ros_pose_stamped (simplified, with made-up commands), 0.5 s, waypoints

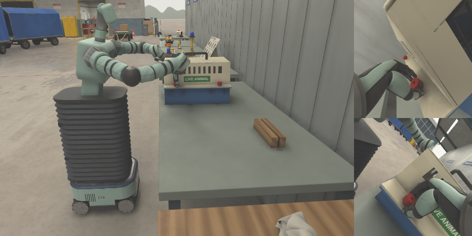R 529 -169 144, -2 24 -97, -8 97 24, 32, tips 12 17 104, 18 61 105, 3 61 105. L 540 168 146, 24 -4 -97, -96 12 -25, 31, tips 13 -17 104, 18 -61 105, 3 -61 105. Base. Camera 461 -1630 507, 4 93 -37, 100 -5 -2
right_pose: {position: {x: 0.5285, y: -0.1691, z: 0.1437}, orientation: {x: 0.042, y: -0.992, z: -0.122, w: 0.003}}
right_gripper: {position: 0.0319}
right_thumb: {thumb_x: 0.0125, thumb_y: 0.0168, thumb_z: 0.1043}
right_index: {index_x: 0.0181, index_y: 0.0614, index_z: 0.1054}
right_middle: {middle_x: 0.0034, middle_y: 0.0612, middle_z: 0.1054}
left_pose: {position: {x: 0.5398, y: 0.1681, z: 0.1460}, orientation: {x: -0.655, y: 0.745, z: -0.097, w: 0.077}}
left_gripper: {position: 0.0314}
left_thumb: {thumb_x: 0.0129, thumb_y: -0.0172, thumb_z: 0.1044}
left_index: {index_x: 0.0178, index_y: -0.0612, index_z: 0.1052}
left_middle: {middle_x: 0.0033, middle_y: -0.0612, middle_z: 0.1050}
base: {forward: 0.0000, left: 0.0000, turn_left: 0.000}

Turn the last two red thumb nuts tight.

right_pose: {position: {x: 0.5270, y: -0.1687, z: 0.1451}, orientation: {x: 0.043, y: -0.992, z: -0.119, w: 0.003}}
right_gripper: {position: 0.0316}
right_thumb: {thumb_x: 0.0124, thumb_y: 0.0169, thumb_z: 0.1043}
right_index: {index_x: 0.0180, index_y: 0.0609, index_z: 0.1054}
left_pose: {position: {x: 0.5379, y: 0.1686, z: 0.1463}, orientation: {x: -0.655, y: 0.745, z: -0.093, w: 0.080}}
left_gripper: {position: 0.0317}
left_thumb: {thumb_x: 0.0128, thumb_y: -0.0167, thumb_z: 0.1043}
left_index: {index_x: 0.0179, index_y: -0.0617, index_z: 0.1052}
left_middle: {middle_x: 0.0039, middle_y: -0.0618, middle_z: 0.1051}
base: {forward: 0.0001, left: 0.0000, turn_left: 0.000}
